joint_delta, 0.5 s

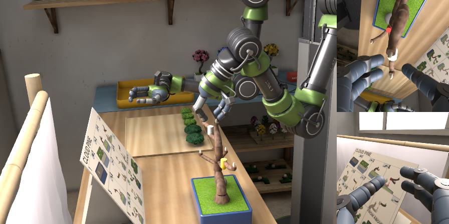R joints 27 -1 104 87 -91 1, 590 -232 270, 91 41 8, 39 -90 19, 22, tips 0 -20 146, 12 19 146, -12 19 146. L joints 5 19 127 25 -109 -164, 506 162 313, -12 -39 -91, 99 -9 -9, 26, tips 0 22 145, 12 -21 147, -12 -21 146. Torso joints 605. Base. Camera 1070 1118 734, -38 -86 -34, -90 43 -6

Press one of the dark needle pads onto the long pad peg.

R501501511500499511500t500500500i500500500m500500500 L501509503502489505499t500500500i500500500m500500500 T548 B500500500
